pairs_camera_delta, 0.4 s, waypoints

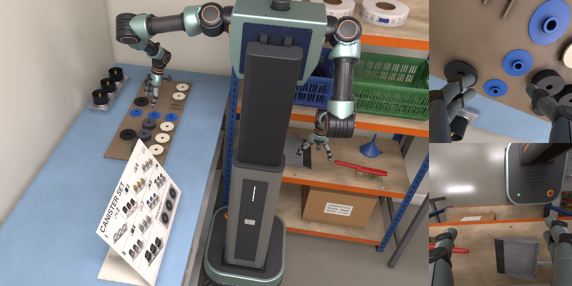R 473 62 1900, -3 75 66, -99 -14 10, 126, tips 0 -75 146, 12 74 147, -12 74 147. L -311 -217 1950, -29 78 56, 35 63 -70, 76, tips 0 47 146, 12 -46 147, -12 -46 147. Base. Camera 2070, 3 -75 -66

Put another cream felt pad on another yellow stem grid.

R: position x=+0 y=+1 z=-1 rotation rx=+0.1 ry=+0.0 rz=+0.0 | L: position x=+88 y=+107 z=-77 rotation rx=-0.7 ry=-8.7 rz=-5.4 grip=+1 thumb thumb_x=+0 thumb_y=+0 thumb_z=+0 index index_x=+0 index_y=+0 index_z=+0 middle middle_x=+0 middle_y=+0 middle_z=+0 | base forward=+0 left=+0 turn_left=+0.0
